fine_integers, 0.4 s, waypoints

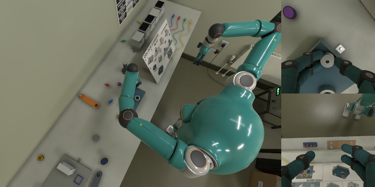R 300 -355 241, -1 0 -100, -25 97 1, 49, tips 0 -34 145, 12 33 147, -12 32 147. L 549 35 90, 0 0 -100, -58 -82 0, 19, tips 0 19 145, 12 -17 146, -12 -17 146. Base. Camera 250 337 969, 24 -31 -92, -77 -64 2
30011,-35479,24120,3961,-31072,-82,4923,0,-3366,14523,1151,3291,14680,-1151,3243,14662,54926,3511,8952,-29923,9481,0,1860,0,1886,14516,1151,-1689,14618,-1151,-1679,14632,0,0,0

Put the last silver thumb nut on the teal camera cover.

30014,-35476,24090,3960,-31072,-86,4974,0,-3392,14527,1151,3333,14607,-1151,3273,14665,54758,3595,8866,-22398,22034,56,320,0,1006,14208,1152,-681,14243,-1151,-986,14412,3,-8,-1
